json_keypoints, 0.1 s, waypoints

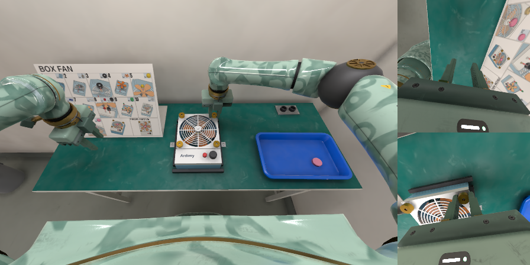R 539 -76 87, 1 0 -100, 1 -100 0, 23. L 389 342 141, 0 0 -100, 100 -7 0, 36. Base. Camera 153 -1 563, 53 -1 -85, -2 -100 0
{"right": {"points": [538.4, -76.5, 206.5, 538.9, -55.0, 86.6, 539.4, -97.6, 86.5]}, "left": {"points": [389.6, 342.1, 260.9, 416.8, 339.7, 140.8, 361.2, 343.4, 141.1]}, "base": [0.0, 0.0, 0.000]}

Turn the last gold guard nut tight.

{"right": {"points": [538.4, -76.5, 206.6, 539.1, -41.7, 86.6, 539.2, -111.4, 86.6]}, "left": {"points": [390.5, 341.2, 260.9, 417.4, 338.6, 140.6, 360.9, 342.8, 141.3]}}
